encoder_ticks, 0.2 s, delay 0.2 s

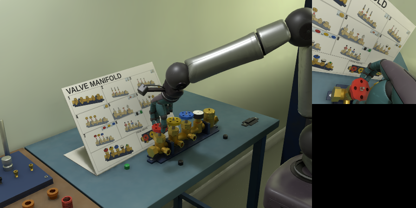R joints -43 17 -6 97 -39 54 82, 502 228 125, 0 0 -100, 91 -41 0, 48, tips 16 14 125, 24 77 125, 7 77 125, -10 43 56, -22 42 51. Torso joints 604. Base. Camera -217 966 632, 65 -65 -38, -71 -70 -1
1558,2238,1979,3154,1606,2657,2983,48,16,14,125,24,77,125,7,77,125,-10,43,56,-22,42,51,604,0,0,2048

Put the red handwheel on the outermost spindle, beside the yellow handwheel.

1558,2217,1982,3134,1618,2694,2962,64,15,6,125,24,86,125,7,86,125,-10,41,60,-22,40,54,604,0,0,2048
